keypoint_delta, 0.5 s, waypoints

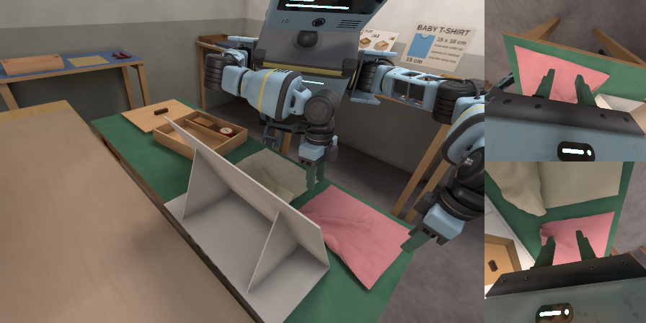R 222 423 510, 12 99 -12, 71 0 71, 40. L 388 425 325, -11 99 13, -73 1 -68, 40. Base. Camera 1286, 3 58 81, 100 -5 0

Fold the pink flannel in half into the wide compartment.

R511547495502499504495500488 L484544511500501504505500499 B500500500
